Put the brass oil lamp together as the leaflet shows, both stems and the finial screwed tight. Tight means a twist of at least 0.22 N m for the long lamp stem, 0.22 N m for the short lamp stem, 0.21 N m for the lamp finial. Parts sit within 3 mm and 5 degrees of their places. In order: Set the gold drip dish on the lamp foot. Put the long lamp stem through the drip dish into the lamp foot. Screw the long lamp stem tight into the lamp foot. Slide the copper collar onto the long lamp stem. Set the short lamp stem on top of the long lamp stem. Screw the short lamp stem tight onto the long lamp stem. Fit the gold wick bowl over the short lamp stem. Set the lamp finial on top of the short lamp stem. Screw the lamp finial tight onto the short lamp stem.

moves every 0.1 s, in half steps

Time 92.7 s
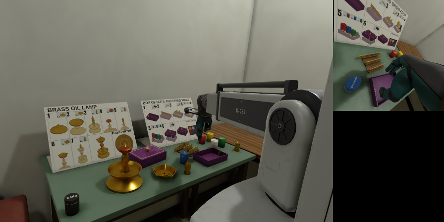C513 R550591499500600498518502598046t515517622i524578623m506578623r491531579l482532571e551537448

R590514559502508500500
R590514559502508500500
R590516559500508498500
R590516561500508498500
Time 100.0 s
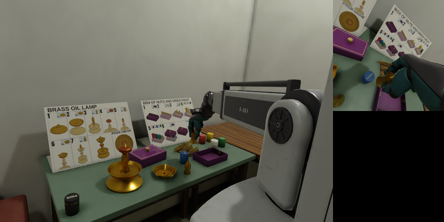C513 R537587490501600499460501592021t515529622i524564623m507565623r492528564l483531556e553534442

R408474443498474502500
R410474445498474502500
R410474445500474502500
R410474445500474502500
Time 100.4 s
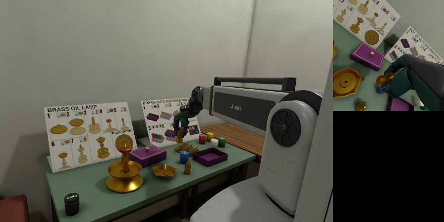C513 R518582477501600499444501583021t515529622i524564623m507565623r492528564l483531556e541529433

R410476443498474500500
R410476443498474500500
R410474445498476502500
R412474445498476502500
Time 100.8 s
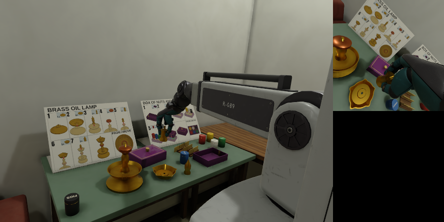C513 R499576465501600499430502571021t515529622i524564623m507565623r492528564l483531556e529525425

R410474443500474500500
R410474443500474500500
R410474445498474502500
R412474447498474502500
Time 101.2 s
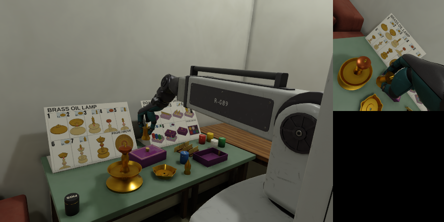C513 R480571452502600499417502556021t515529622i524564623m507565623r492528564l483531556e516520418

R414476447498476502500
R429484456498480502500
R445492466498484500500
R467504481500490500500
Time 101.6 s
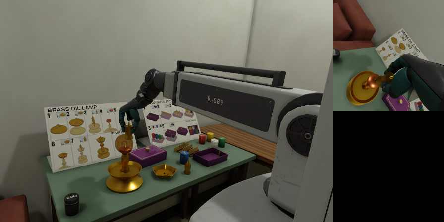C513 R465568442502600499410503543021t515529622i524564623m507565623r492528564l483531556e505517413

R486512494
R498510502
R500504502498500502500
hold
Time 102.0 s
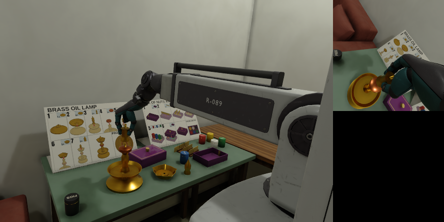C513 R463570441502600499409502542021t515529622i524564623m507565623r492528564l483531556e503519413

hold
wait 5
R504500502
hold
R502498504
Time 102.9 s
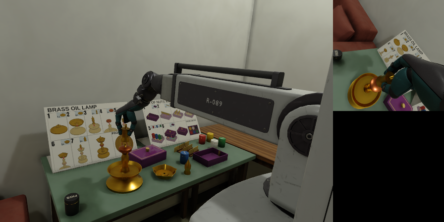C513 R463570441501600499409502542021t515529622i524564623m507565623r492528564l483531556e504519413

hold
hold
R500506500504500496500
R500514500508500494500
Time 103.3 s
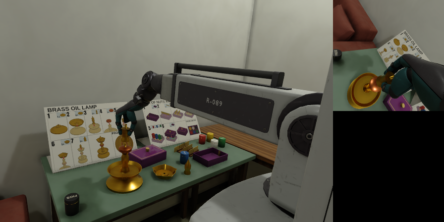C513 R463570441503600500409502542021t515529622i524564623m507565623r492528564l483531556e503519413

R500514500508500494500
R500510502
R500508502
R500508502
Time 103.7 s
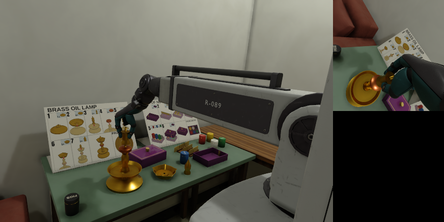C513 R463573441505600503409503542021t515529622i524564623m507565623r492528564l483531556e502521411

R500508502
R500508502
hold
hold
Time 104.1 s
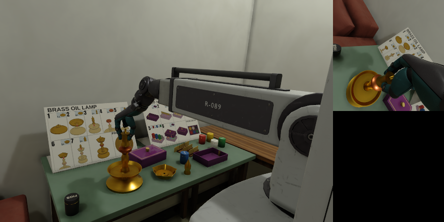C513 R463575441505600503409503542021t515529622i524564623m507565623r492528564l483531556e502523411

hold
R502500502498500502500
R502502502496500506500
R502504502494500506500
